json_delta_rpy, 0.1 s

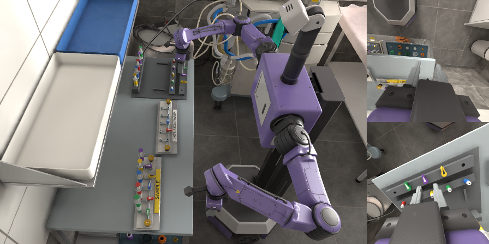R 466 -395 76, 0 0 -100, 25 97 0, 28. L 359 440 162, 0 0 -100, 12 99 0, 38. Camera 496 864 1159, -3 -63 -78, -100 0 4

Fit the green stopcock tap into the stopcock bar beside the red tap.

{"right": {"position": {"x": -2.9, "y": -15.4, "z": -1.8}, "rotation": {"roll": -0.1, "pitch": -0.2, "yaw": 3.6}}}
